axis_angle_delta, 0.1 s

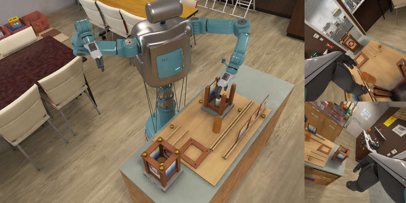R 240 -470 1355, 1 0 -100, 100 0 1, 20, tips 15 22 124, 15 71 126, 7 43 74. L 509 146 1082, 4 1 -100, -35 94 0, 70, tips 15 -4 125, 21 -89 126, 4 -89 126. Base. Camera 1280 -565 2101, -65 22 -73, 42 90 -10

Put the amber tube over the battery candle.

right position: 0.0 0.0 0.0; gripper: 2.1; thumb: 0.0 0.0 0.0; index: 0.1 0.0 0.0; middle: -0.1 0.0 -0.1
left position: 3.7 -2.7 -2.6; rotation: -0.13 0.15 0.98 3.6; thumb: 0.0 0.0 0.0; index: 0.0 0.0 0.0; middle: 0.0 0.0 0.0
base: 0.0 0.0 0.0
